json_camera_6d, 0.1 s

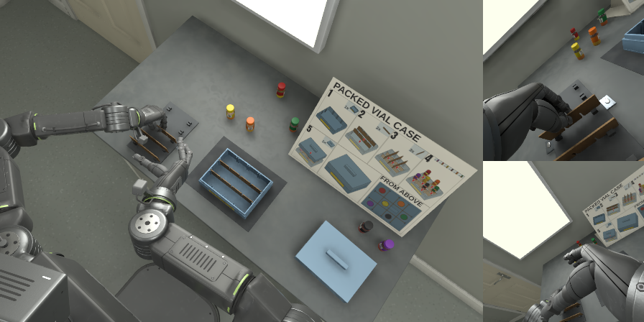R -173 -23 774, -54 -64 55, 84 -34 43, 81, tips 13 -10 103, 18 89 104, 3 90 105, -11 90 102, -24 88 86. L -257 -106 1164, 6 40 91, -62 73 -28, 0, tips 13 -34 104, 21 -44 106, 6 -44 105, -8 -34 48, -18 -34 44. Base. Camera 1093, 0 -37 -93
{"right": {"position": [-0.173, -0.023, 0.774], "rotation": [0.087, -0.694, -0.714, 0.838, -0.337, 0.430], "gripper": 0.081, "thumb": [0.013, -0.010, 0.103], "index": [0.018, 0.089, 0.104], "middle": [0.003, 0.090, 0.105], "ring": [-0.011, 0.090, 0.102], "little": [-0.024, 0.088, 0.086]}, "left": {"position": [-0.257, -0.106, 1.164], "rotation": [0.779, 0.555, -0.292, -0.625, 0.729, -0.281], "gripper": 0.000, "thumb": [0.013, -0.034, 0.104], "index": [0.021, -0.044, 0.106], "middle": [0.006, -0.044, 0.105], "ring": [-0.008, -0.034, 0.048], "little": [-0.018, -0.034, 0.044]}, "base": [0.000, 0.000, 0.000]}

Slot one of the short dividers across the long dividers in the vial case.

{"right": {"position": [-0.173, -0.023, 0.773], "rotation": [0.088, -0.694, -0.715, 0.838, -0.337, 0.430], "gripper": 0.081, "thumb": [0.013, -0.010, 0.103], "index": [0.018, 0.089, 0.104], "middle": [0.003, 0.090, 0.105], "ring": [-0.011, 0.090, 0.102], "little": [-0.024, 0.088, 0.086]}, "left": {"position": [-0.246, -0.109, 1.134], "rotation": [0.728, 0.609, -0.315, -0.684, 0.681, -0.263], "gripper": 0.000, "thumb": [0.015, -0.047, 0.099], "index": [0.019, -0.038, 0.103], "middle": [0.005, -0.039, 0.102], "ring": [-0.008, -0.034, 0.048], "little": [-0.018, -0.034, 0.044]}, "base": [0.000, 0.000, 0.000]}
